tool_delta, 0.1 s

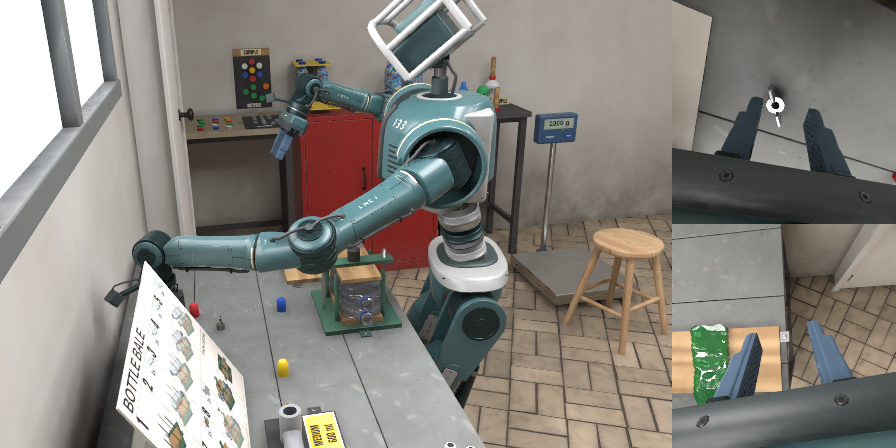R -177 480 1819, -46 88 -15, -34 -1 94, 44. L -350 686 1119, 0 100 0, -33 1 95, 40. Base. Camera 728, -1 36 93, 100 2 0

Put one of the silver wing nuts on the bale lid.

R500500500 L497497509500501497500 B500500500
